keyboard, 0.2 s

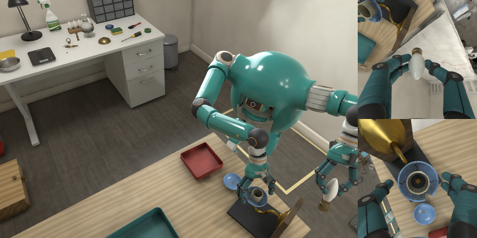R 300 842 433, 10 90 -41, -97 -1 -25, 101, tips 0 -60 145, 12 58 146, -12 59 146. L 470 666 363, -17 87 -47, 97 7 -22, 25, tips 0 22 146, 12 -20 146, -12 -21 146. Base. Camera 968, 1 71 70, 100 -1 0

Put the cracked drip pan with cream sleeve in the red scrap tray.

R> x10 thumb 0 1 0 middle 0 -1 0 L> x15
